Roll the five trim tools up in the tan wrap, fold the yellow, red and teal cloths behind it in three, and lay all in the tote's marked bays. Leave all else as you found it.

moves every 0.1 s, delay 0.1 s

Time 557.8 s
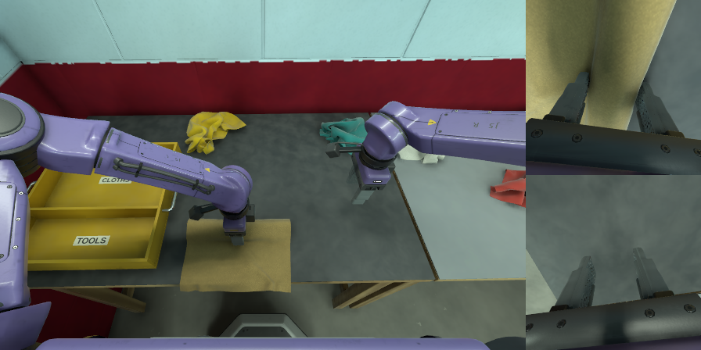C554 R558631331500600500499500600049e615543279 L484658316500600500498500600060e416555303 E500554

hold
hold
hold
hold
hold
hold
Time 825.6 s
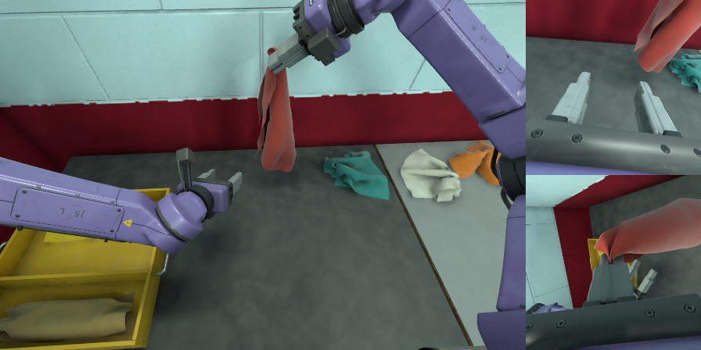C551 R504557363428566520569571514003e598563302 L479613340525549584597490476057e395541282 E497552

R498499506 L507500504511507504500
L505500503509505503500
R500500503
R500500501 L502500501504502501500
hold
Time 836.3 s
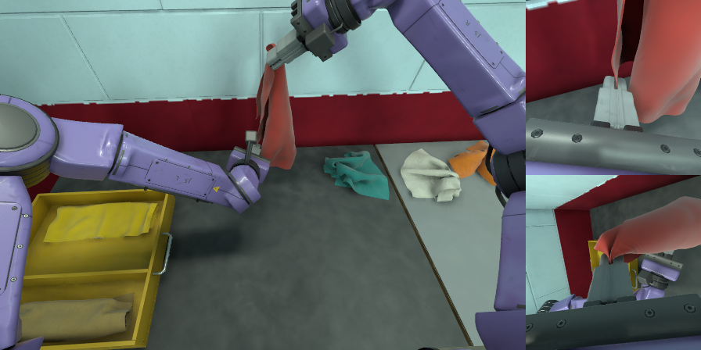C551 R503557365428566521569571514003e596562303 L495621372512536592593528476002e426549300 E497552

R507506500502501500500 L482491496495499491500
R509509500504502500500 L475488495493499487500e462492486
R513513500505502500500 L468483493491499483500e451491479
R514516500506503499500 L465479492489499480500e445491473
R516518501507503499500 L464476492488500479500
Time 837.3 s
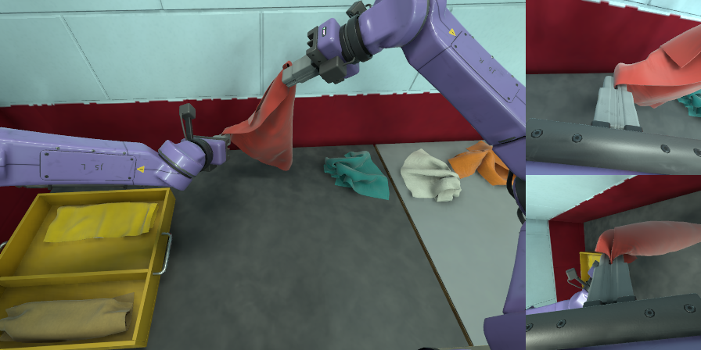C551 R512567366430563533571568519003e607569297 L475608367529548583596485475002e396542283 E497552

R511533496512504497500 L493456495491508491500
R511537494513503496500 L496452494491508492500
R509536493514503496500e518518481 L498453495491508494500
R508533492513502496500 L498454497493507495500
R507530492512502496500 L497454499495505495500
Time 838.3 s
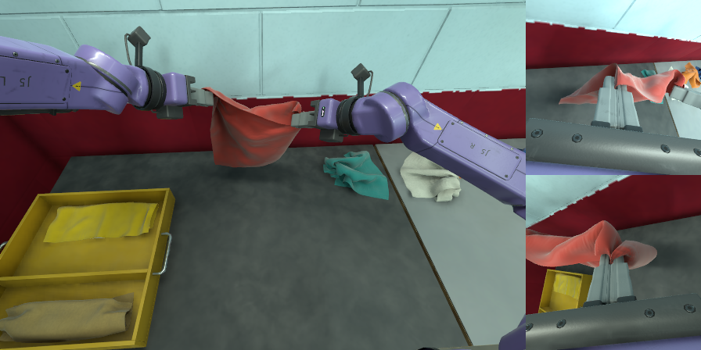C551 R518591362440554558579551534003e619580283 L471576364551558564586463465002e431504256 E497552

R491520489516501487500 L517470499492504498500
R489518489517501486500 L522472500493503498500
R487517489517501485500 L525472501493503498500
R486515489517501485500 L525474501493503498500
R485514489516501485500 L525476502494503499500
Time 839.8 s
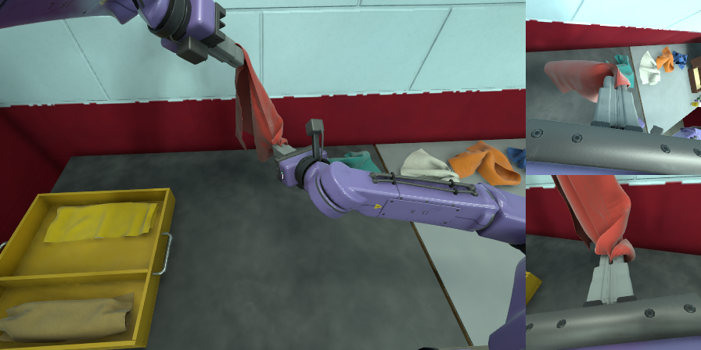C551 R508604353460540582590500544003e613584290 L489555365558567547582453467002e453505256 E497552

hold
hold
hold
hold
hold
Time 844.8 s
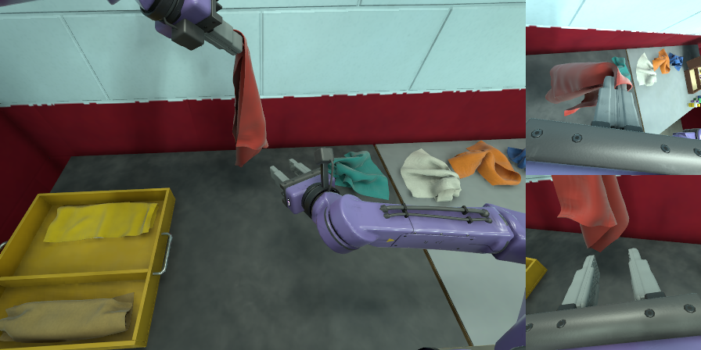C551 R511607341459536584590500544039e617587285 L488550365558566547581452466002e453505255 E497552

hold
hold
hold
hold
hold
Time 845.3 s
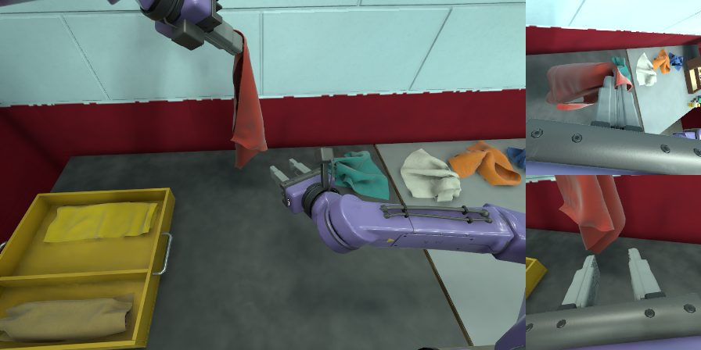C551 R511607341459536584590500544039e617587285 L488550365558566547581452466002e453505255 E497552

hold
hold
hold
hold
hold
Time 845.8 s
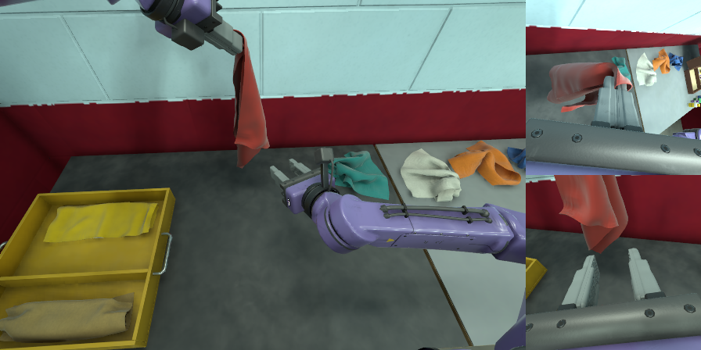C551 R511607341459536584590500544039e617587285 L488550365558566547581452466002e453505255 E497552

hold
hold
hold
hold
hold
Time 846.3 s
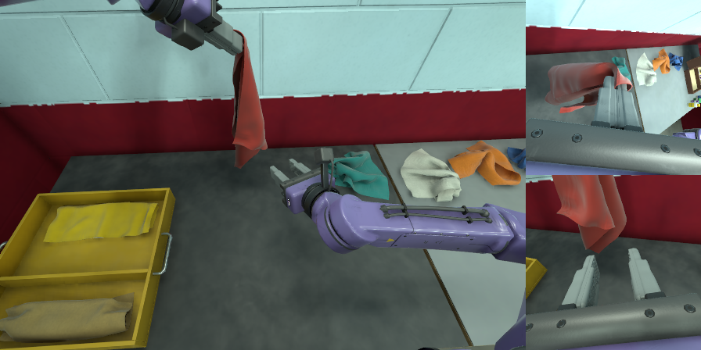C551 R511607341459536584590500544039e617587285 L488550365558566547581452466002e453505255 E497552

hold
hold
hold
hold
hold
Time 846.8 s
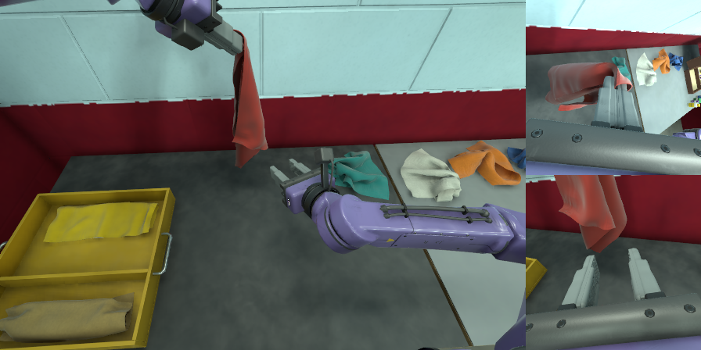C551 R511607341459536584590500544039e617587285 L488550365558566547581452466002e453505255 E497552

hold
hold
hold
hold
R499500499 L500500500501499500500
R499500499500501500500 L500500500502498499500e495498496
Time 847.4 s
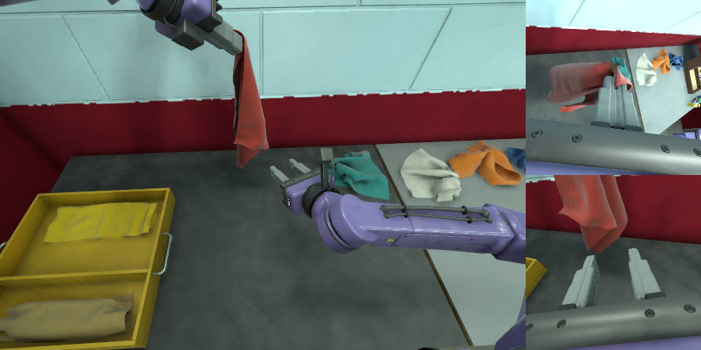C551 R511607341459536584590500544039e617587285 L488550365558566547581452466002e453505255 E497552

R498499499 L499501500504496498500e478494494
R498499498500502500500 L499501500507494496500e456492494
R497498498 L499501500509492495500e441493494
R496497498500502500500 L500499500512490494500e439497494
R495496498500503500500 L501498500514488493500e444501494
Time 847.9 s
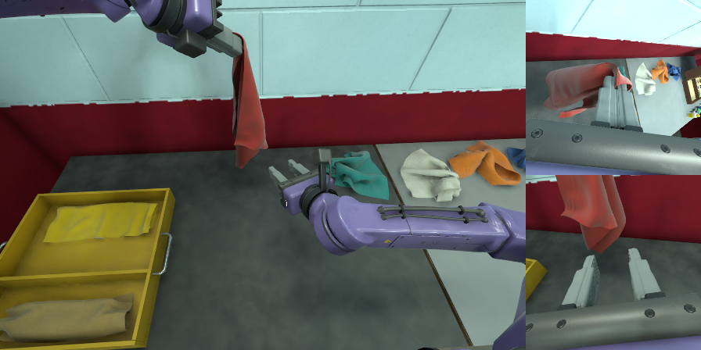C551 R510607340460536584590500543039e616587286 L488551365557560556582452469002e443503253 E497552

R495496497501503501500 L502497500516487492500
R495496497501503501500 L503497500517485491500
R496496497501503501500 L501498500517484490500
R495495497500504500500 L500499500517483490500
R494495497500504500500 L499500499516483490500e461516517
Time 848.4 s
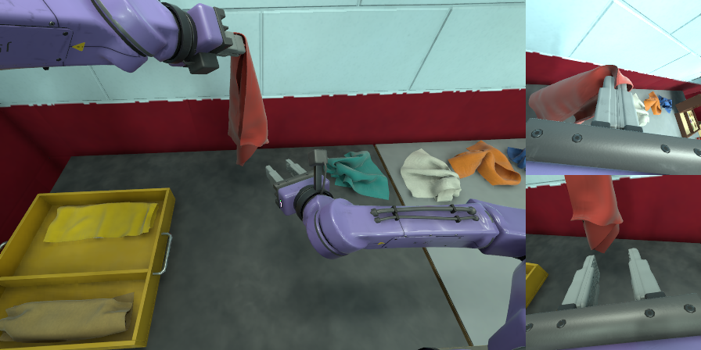C551 R508605339463535586592500539039e613588289 L489550365550540577582449473002e425504252 E497552

R494495497500504500500 L498500500515483491500e463519523
R494496497501504500500 L497499499514483491500e468522527
R494495498501504500500 L497499499512483491500e477521528
R495496498501504500500 L498498499510484491500e485519527
R495496499500504500500 L499499499506486492500e492515524
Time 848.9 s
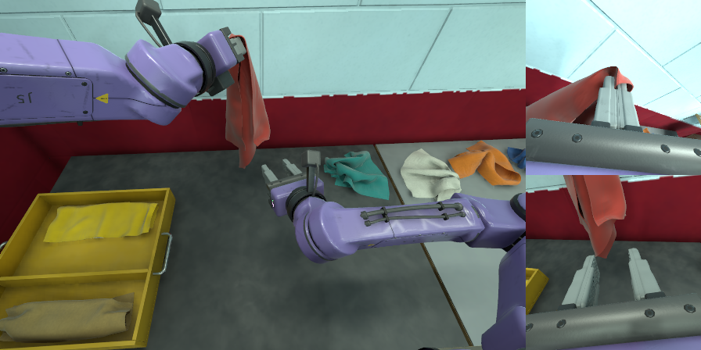C551 R506603338468535588594500534039e608587294 L489550365535519592580443482002e412511259 E497552

R495496499500505500500 L499499500503487492500
R495495500500505500500 L500500500500488493500
R495495500501505500500 L500500500497488493500
R495496500501505500500 L500500501494487494500
R495496501501505500500 L500500501491486495500e521493501
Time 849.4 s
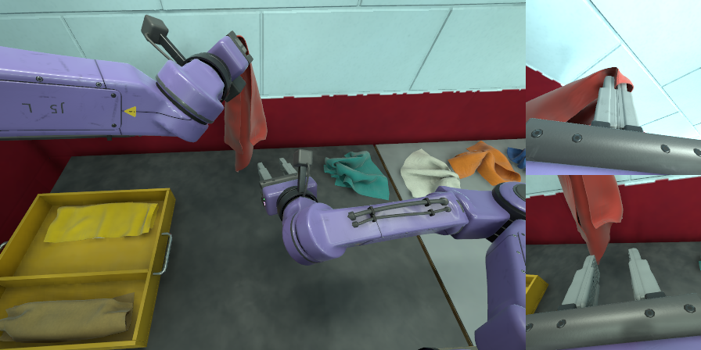C551 R504602338474535590596500528039e603586298 L488550365520514597576435494002e413514266 E497552

R495496501501506500500 L500500501488484496500e520495504
R495495501501506501500 L500500501486483497500
R495495502501506501500 L499500501484481497500
R495495502501507500500 L500500500483481498500
R495495502500507500500 L501500499482480498500
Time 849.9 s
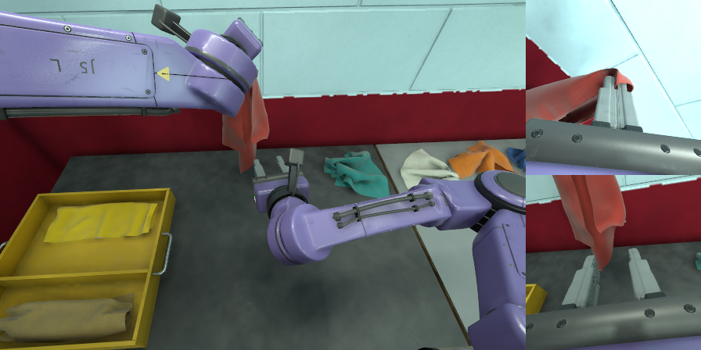C551 R502600339480533592598500521039e596584303 L488550366499529596570432521002e421511266 E497552

R495495502501507500500 L501500499482480498500e533499507
R495496502500507500500 L500501499482481499500
R495496502501506500500 L500501499482482499500
R495496502501506500500 L501500498483483499500
R496496502501505500500 L501500497484484499500
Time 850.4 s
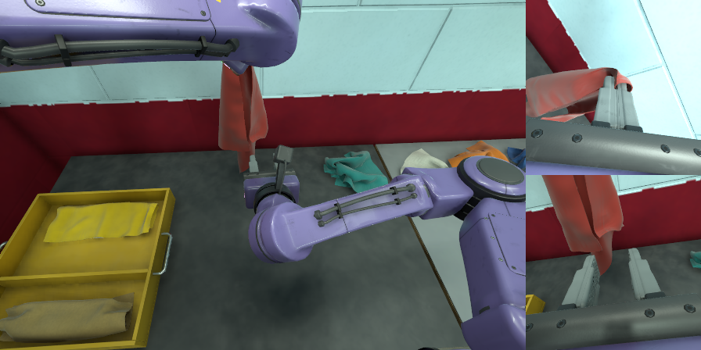C551 R500598340489532594599500511039e589580307 L488550366477551583559440554002e434510269 E497552

R497497501500504500500 L502500497486486500500
R497497501500504500500 L501500498488488500500
R498498501 L501500499491491500500
L500500499494494500500
R499499500500501500500 L500499499496497500500
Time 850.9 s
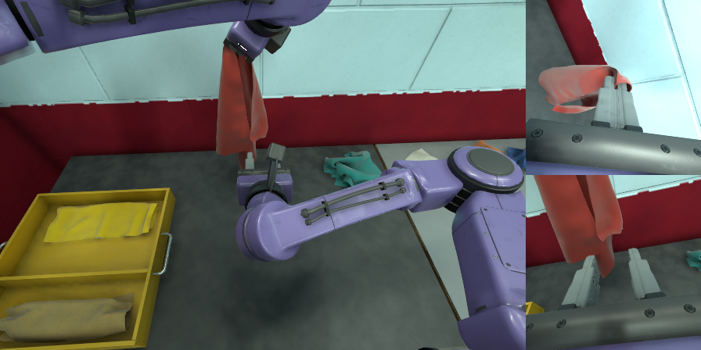C551 R499597340494532595600500506039e584577309 L488550365464564568548450572002e444512272 E497552

hold
R500499500
hold
hold
hold
hold
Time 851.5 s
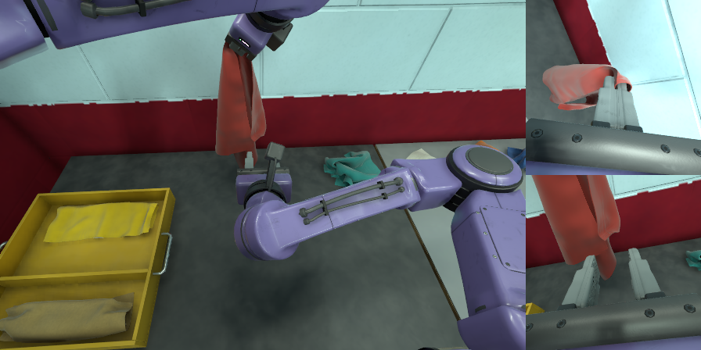C551 R499597340495532595600500505039e583576309 L488549365463566565547453574002e446513273 E497552

hold
hold
hold
hold
hold
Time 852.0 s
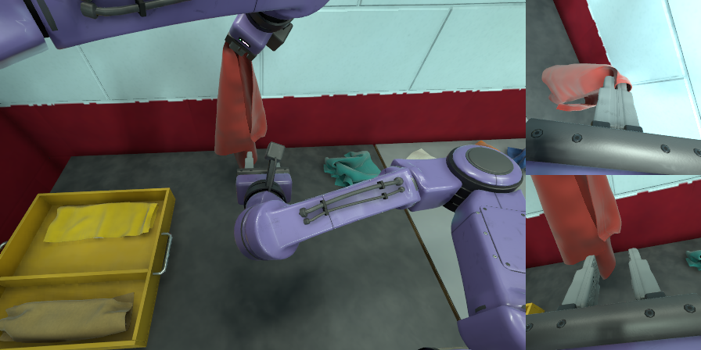C551 R499597340495532595600500505039e583576309 L488549365463566565547452574002e446513273 E497552

hold
hold
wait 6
R499500501500501498500
R498500502500501495500
R497500504500502491500
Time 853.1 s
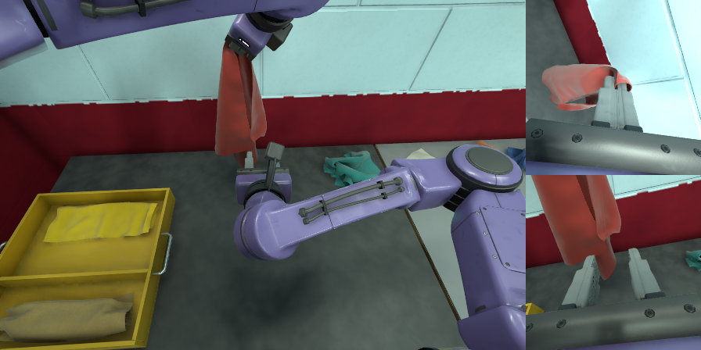C551 R499597340496532595600499505039e583576309 L488549365463566565547452574002e446513273 E497552

R496500506500503486497
R495500509500505482500
R493500511500505479500
R493500513500506478500
R493500514499506477500
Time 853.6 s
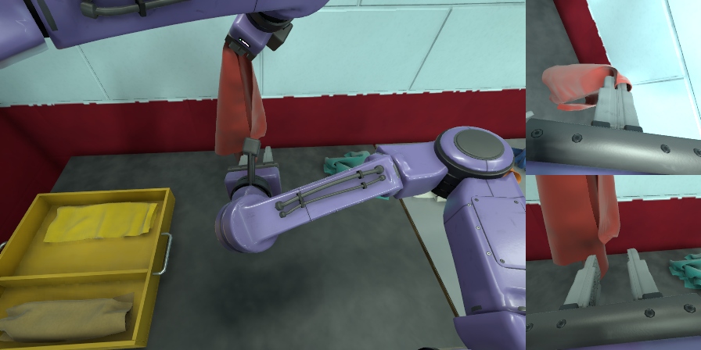C551 R497597343507531595598479500036e575569311 L488549365463566565547452574002e446513273 E497552

R493499515499506478500
R494499516499505480496
R495500516500504485500
R497500516500502489500
R499502516500501493500
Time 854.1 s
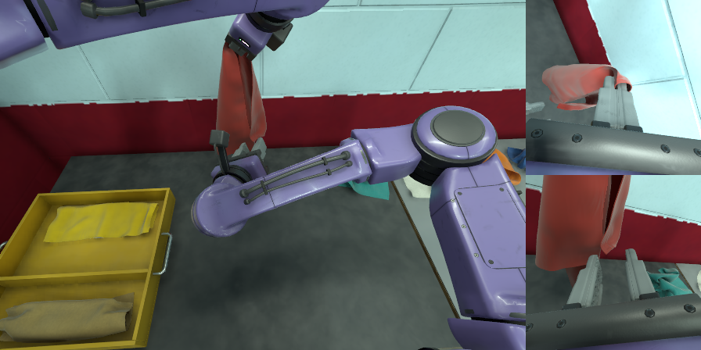C551 R495597349521528594589455494032e564560311 L488549365463566565547452574002e446513273 E497552

R502503518
R504505520e506515502
R506506521500500500500e509517502 L500500500
R505505519e511518502
R505505515e508513501
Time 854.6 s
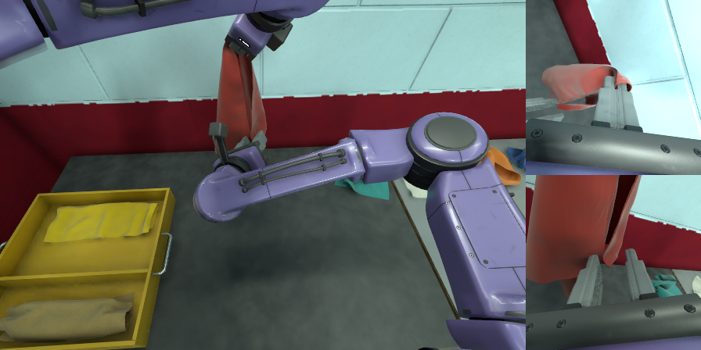C551 R496599357524527593586449493032e564563312 L488549365463566565547452574002e446513273 E497552

R503503509
hold
hold
hold
hold
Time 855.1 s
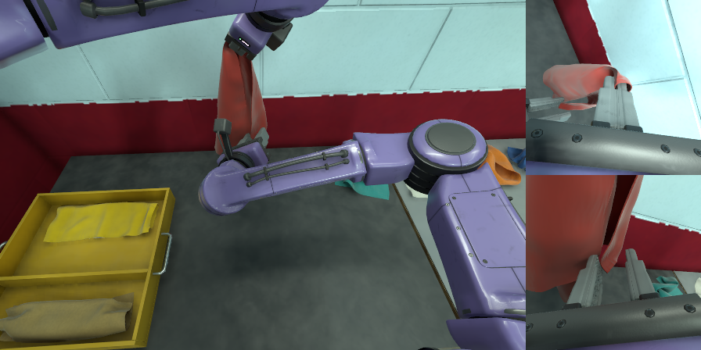C551 R497600360524527593586450493032e566566312 L488549365463566565547452574002e446513273 E497552

hold
hold
hold
hold
hold
hold
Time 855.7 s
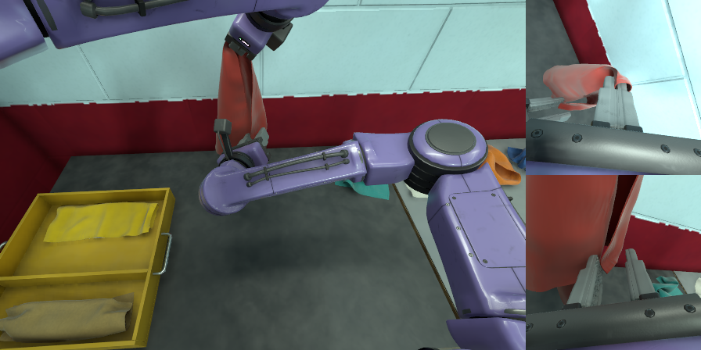C551 R497600360523527593586450493032e566566312 L488549365463566565547452574002e446513273 E497552

hold
hold
R500500500500500500488
R499500500
R499501500500500500479
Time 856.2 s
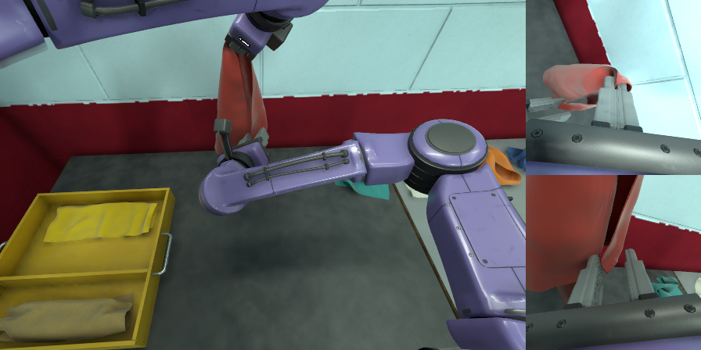C551 R497600360523527593586450493020e566566312 L488549365463566565547452574002e446513273 E497552

R498501500
R497501500500500500495
R497501501500500500495
hold
R499501500
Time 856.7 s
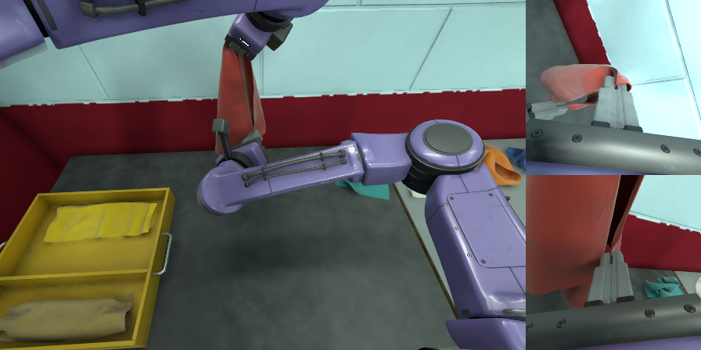C551 R496600360524527593586450493002e565567312 L488549365463566565547452574002e446513273 E497552

hold
hold
hold
hold
hold
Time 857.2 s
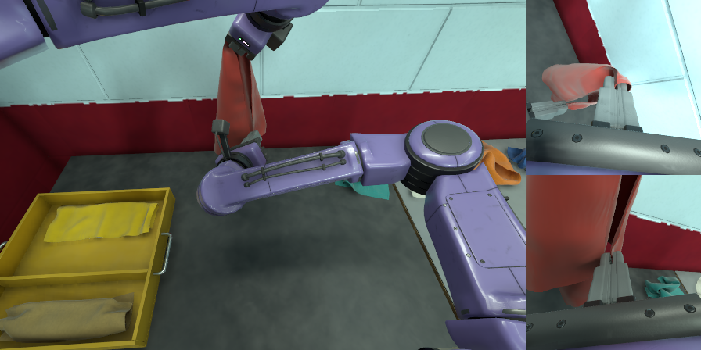C551 R496600360524527593586450493002e565567312 L488549365463566565547452574002e446513273 E497552

hold
hold
hold
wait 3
R501499500499499501500 L498501500499501500500
R503498501498498503500 L496501500499504500500
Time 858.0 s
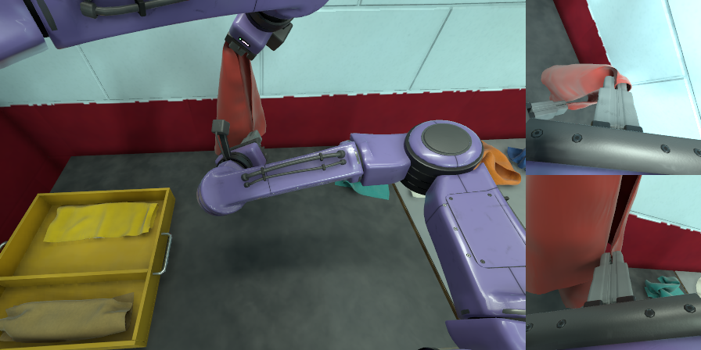C551 R496600360523527593586450493002e565567312 L488549365463566565547452574002e446513273 E497552

R506497501495495505500 L492503501497507500500
R509496501493493508500 L489504501496511500500
R512494501490490510500 L485507502494515501500
R514493502489488511500 L482508502492518501500
R517491502488487512500 L480509502491520501500e454508507
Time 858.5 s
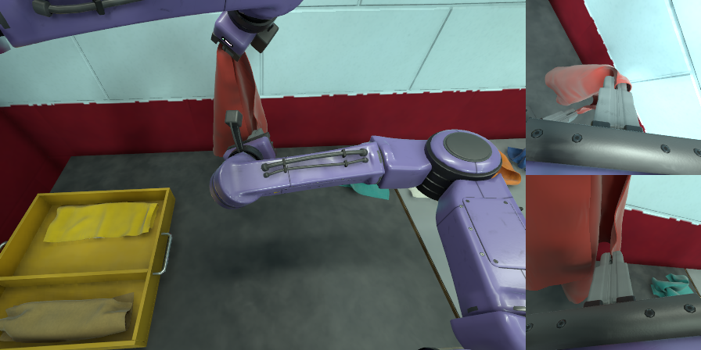C551 R498599361513536592590457504002e573571311 L485551365471569566556456570002e439513273 E497552

R518489502487486512500 L479509502491522501500e452512508
R518488502487487511500 L479510502491522502500e454515508
R518487502488487509500 L479510502492522502500
R517487502489488506500 L481510502492521502500
R516486502490489503500 L483510502493520502500
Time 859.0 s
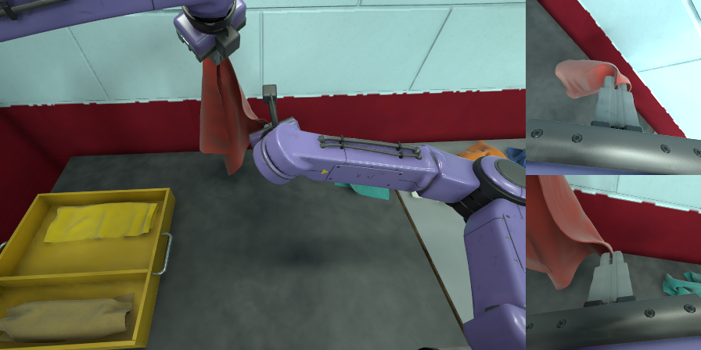C551 R505595361491552585593473526002e591579306 L477555366488576563575465556002e422517276 E497552

R514486503491490499500 L486509502494518503500
R513486504492490496500 L488510502494517503500
R512484506493489493500 L489509503495517503500
R512483507493488491500 L489511503495518503500
R512481509492486490500 L490510504495519503500
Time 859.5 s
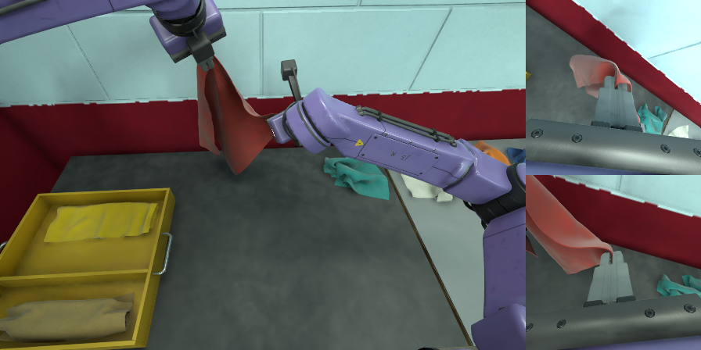C551 R511590363481562576587474542002e599579302 L472559367500581558588472538002e411523278 E497552

R512480510491485489500 L490511504495519503500
R512479511491483488500 L490511504495519504500
R513479511492482487500 L490512504496519504500
R512478511492482487500 L491512504496519504500
R512478511492482487500 L491511504496519503500e490518508
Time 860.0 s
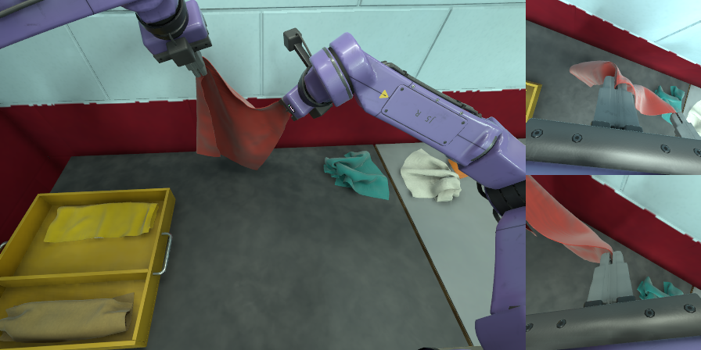C551 R515582367477574564571467563002e600572301 L468563368510585551596479516002e405529280 E497552

R510478510492482487500 L492511504496518503500e493517509
R510480510493482488500 L492510504496517503500e494516508
R509481510494483489500 L493510504497515503500
R509483510494485490500 L494508503497514503500
R508485508495487491500 L495508502497512503500
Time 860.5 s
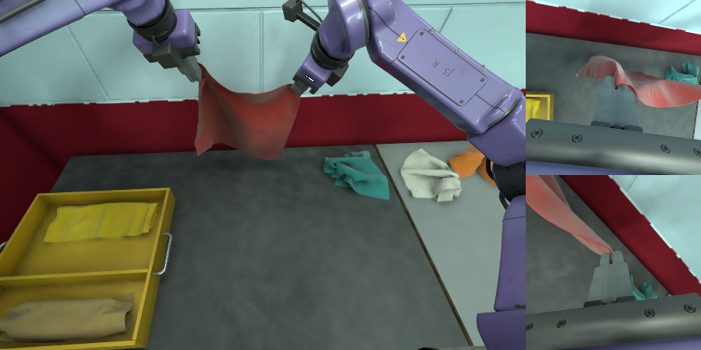C551 R519574371477583551548464580002e597564302 L465567370518588543598483494002e403535283 E497552

R506487507496489492500 L496506502498510502500
R505491505497492494500 L496505502498507502500
R503493504498494496500 L498503501499505501500
hold
hold
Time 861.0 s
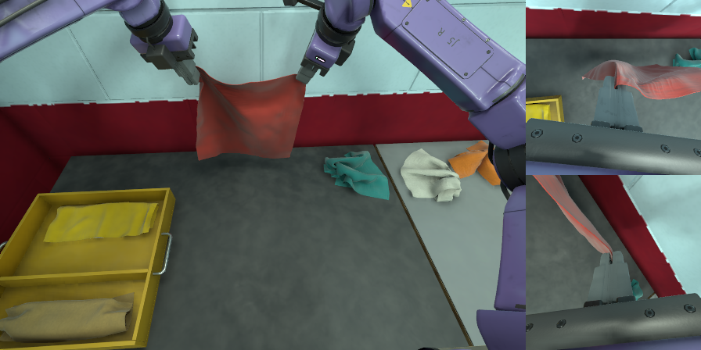C551 R521570374479587543534465587002e594558303 L463569371520590539598485483002e402537284 E497552

L500500500
R500499500
hold
hold
hold
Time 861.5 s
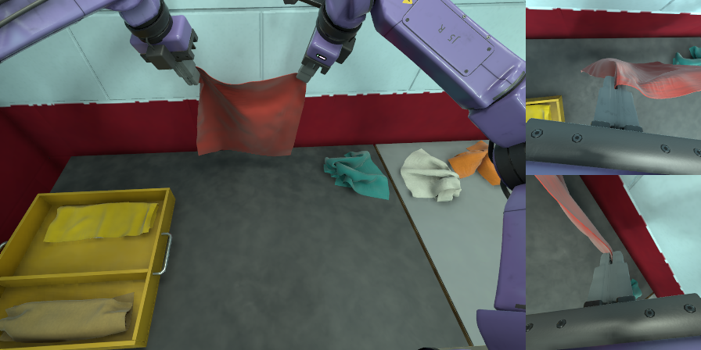C551 R522569374479588543533465588002e593557303 L463569371520590538597486483002e402538285 E497552

hold
hold
hold
hold
hold
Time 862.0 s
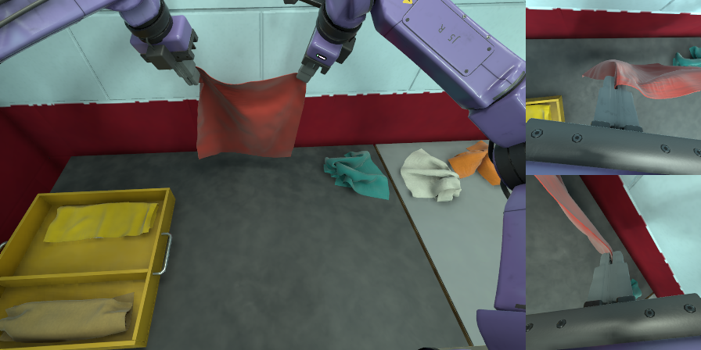C551 R522569374479588543533465588002e593557303 L463569371520590538597486483002e402538285 E497552

hold
hold
hold
hold
hold
hold
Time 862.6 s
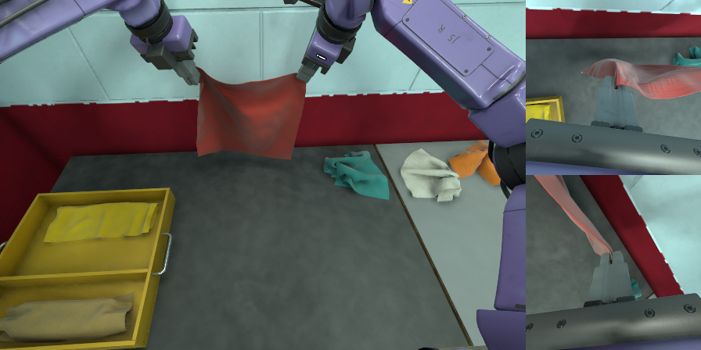C551 R522569374479588543533465588002e593557303 L463569371520590538597486483002e402538285 E497552

R501507506500500498500 L498507506
R501515514500499497500 L496515514
R502528525499498495500 L493527524
R502537533499498495500e485516510 L491537532
R503543533498498494500 L491542533
